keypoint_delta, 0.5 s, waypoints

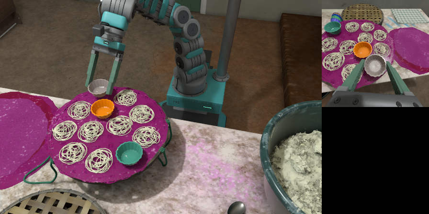R -192 549 589, -29 75 -59, -90 0 44, 62. Camera 703, -2 74 68, 100 2 0

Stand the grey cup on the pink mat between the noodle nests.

R499516499514500493487500507
